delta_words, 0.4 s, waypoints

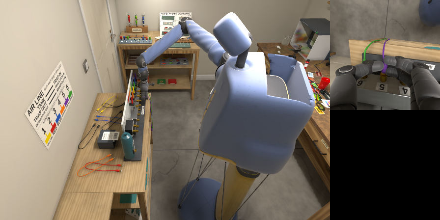R -175 1158 1391, -3 99 10, 5 10 -99, 1, tips 0 -14 160, 15 6 162, -15 12 161. Base. Camera 2076, 0 69 73, 100 0 0

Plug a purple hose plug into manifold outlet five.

R left 3 tipaway 0 close 1t500519487i500484489m500484490 B500500500
